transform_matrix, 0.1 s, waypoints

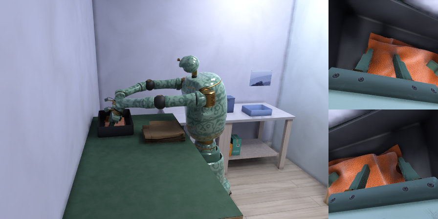R 757 -160 35, 42 15 -89, 2 -99 -16, 69. L 751 14 34, 42 -14 -90, 1 -99 16, 49. Base. Camera 696 1636 677, -20 -93 -30, -98 20 1
right matrix: 0.906 0.016 0.422 0.757 -0.051 -0.988 0.148 -0.160 0.419 -0.156 -0.894 0.035; gripper: 0.069
left matrix: 0.906 0.010 0.423 0.751 0.076 -0.987 -0.139 0.014 0.417 0.159 -0.895 0.034; gripper: 0.049
base: 0.000 0.000 0.000

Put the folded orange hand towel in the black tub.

right matrix: 0.907 0.012 0.422 0.756 -0.054 -0.988 0.144 -0.165 0.419 -0.153 -0.895 0.035; gripper: 0.077
left matrix: 0.906 0.006 0.424 0.750 0.073 -0.987 -0.141 0.017 0.417 0.159 -0.895 0.033; gripper: 0.054
